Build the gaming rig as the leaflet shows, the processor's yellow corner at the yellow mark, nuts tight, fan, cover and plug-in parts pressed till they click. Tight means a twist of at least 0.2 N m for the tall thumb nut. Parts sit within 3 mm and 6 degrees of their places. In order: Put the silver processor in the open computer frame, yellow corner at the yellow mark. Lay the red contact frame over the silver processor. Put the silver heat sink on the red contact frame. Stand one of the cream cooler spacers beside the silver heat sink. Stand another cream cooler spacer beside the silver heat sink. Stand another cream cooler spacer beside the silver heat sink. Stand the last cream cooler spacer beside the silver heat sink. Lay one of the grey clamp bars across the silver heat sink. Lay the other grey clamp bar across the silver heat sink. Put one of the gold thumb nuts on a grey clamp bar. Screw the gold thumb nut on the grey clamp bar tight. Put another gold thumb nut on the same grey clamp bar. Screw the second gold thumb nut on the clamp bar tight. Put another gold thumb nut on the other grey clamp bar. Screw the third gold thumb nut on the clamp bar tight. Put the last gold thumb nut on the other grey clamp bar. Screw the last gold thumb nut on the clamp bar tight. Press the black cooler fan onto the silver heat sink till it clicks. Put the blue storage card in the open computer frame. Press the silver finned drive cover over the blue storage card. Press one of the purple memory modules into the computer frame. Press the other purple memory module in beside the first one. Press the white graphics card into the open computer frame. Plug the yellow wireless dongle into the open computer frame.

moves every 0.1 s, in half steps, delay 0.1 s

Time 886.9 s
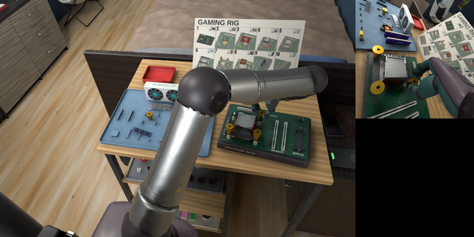C547 R557667405500600500443500582015t515532624i524561625m505564625r491540561l479539555e505585344

R497496499500546500500l500500498
R497496499499556498500t504529488i498486495m500485493r499501497
R498498501499560498500t506532485i497485494m500483492l500501498
R498496501502560499500t508535483i496484494m500481491
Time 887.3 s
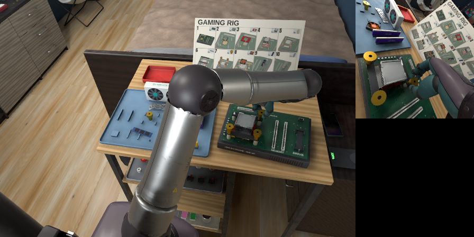C547 R557667405499600500465500594014t511532624i525559625m506564625r490540558l479540553e500582342

R498496501502560499500t510535483r500501499l500501499
R501496502502562499500t513536483i497486494r500501499l500501499e449480489
R503496501499552498500t515536482
R503496501499534498500t518536482m498480490r500501499
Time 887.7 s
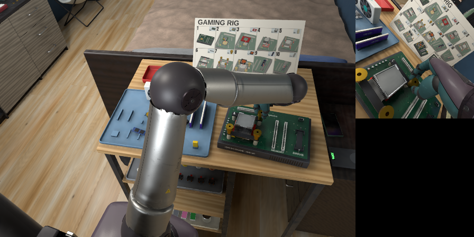C547 R556667406499600500498500600012t505533623i524556624m508564625r490542557l478541551e493578339

Rt520536483i496490496r500501499
hold
hold
Ri498489496m497476489r500501500
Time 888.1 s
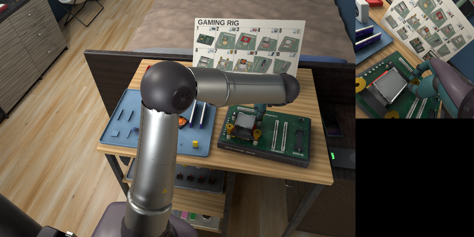C547 R555667406499600500508500600001t524542621i522553623m507563625r490542556l478541551e489577339

Rt495519490i498485494m498482493
Rt494513494m497486494
Rt493512495i497484494
Rt493509497i498485495m498487495
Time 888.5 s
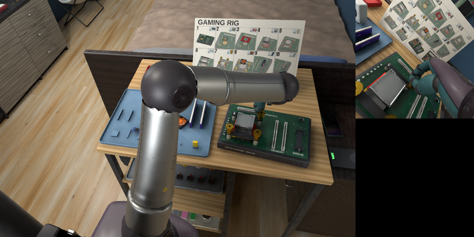C547 R556667407500600500508500600000t525552618i523558625m507558625r490543556l478541551e489577339

Rt493505498i498487495m499489495
Rt493501500i498488496m500490496
Rt492497502i498490497m500492497
Rt492494503i499492498m500494498
Rt491492503i499492498m499495498
Rt491491504i499493498m499495498l500500501
Rt491489504i499494498m499496498r500499502l500500502
hold
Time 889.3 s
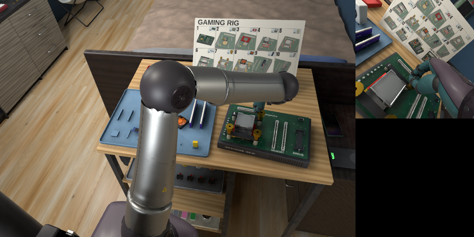C547 R555666407500600500508500600000t524551620i525559627m506560626r490543557l478541552e489576339

Rt491486505i499498499m500499499l501499502
Rt491480505i500505499m500505499r500499502l501498503
Rt491477504i500510499m500508499r500498506l501498506
Rt490476503m500507499r500500505l500499505
Rt488473504i499506500r500500504
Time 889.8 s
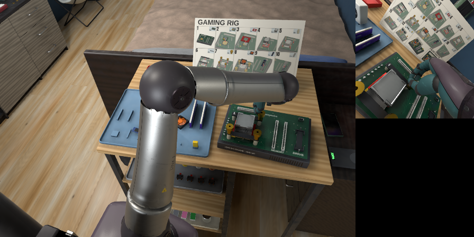C547 R555666407500600500508500600003t524545620i524563625m506564625r490541560l479539555e489576339

Rt487471504l500500502
Rt485469504r500500502
Rt485474502r500499502
Rt499499501
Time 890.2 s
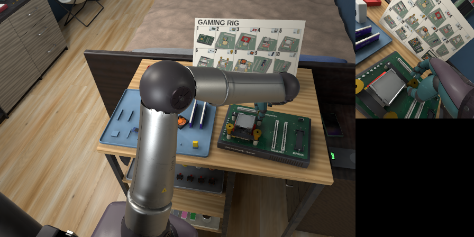C547 R557666406500600500509500600034t513519624i523569625m506569625r490541565l479539559e489576339

R500500500500494500500t505510500
R501500497500474500500t506513500
R501500497500450500500
R502498496500430500500
